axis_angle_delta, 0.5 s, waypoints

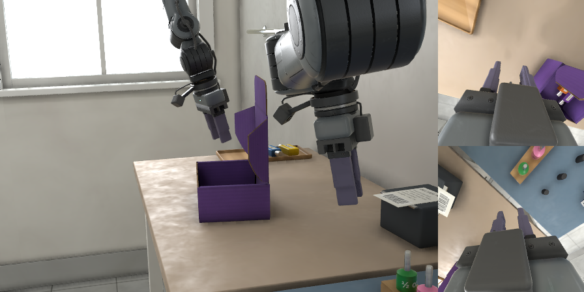R 208 -154 938, 14 -11 -98, -66 -75 -1, 30. L 196 468 916, 29 3 -96, 12 -99 1, 44. Base. Camera -196 -833 1182, 28 94 -21, 96 -29 -3

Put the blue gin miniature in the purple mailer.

right position: 0.0 0.0 0.0
left position: 9.9 10.1 -1.0; rotation: -0.02 0.02 1.00 46.4
base: 0.0 0.0 0.0
